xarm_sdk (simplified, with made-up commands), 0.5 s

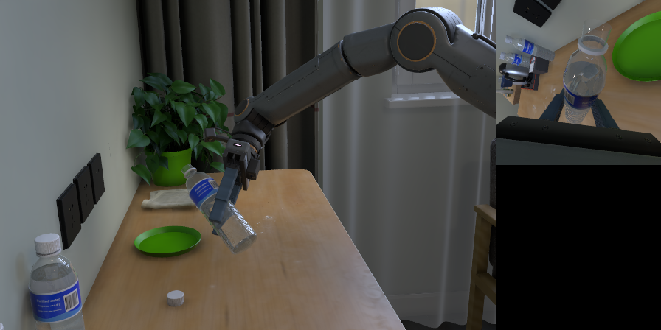R 386 648 95, -67 35 -65, 68 -6 -73, 55. Camera -604 629 497, 96 -4 -27, -6 -100 -4
arm.set_servo_cartesian([386.3, 648.2, 94.8, -131.7, -11.1, 72.7])
arm.set_gripper_position(364)

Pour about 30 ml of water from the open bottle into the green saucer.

arm.set_servo_cartesian([371.5, 682.9, 66.7, -125.7, -2.2, 70.0])
arm.set_gripper_position(342)
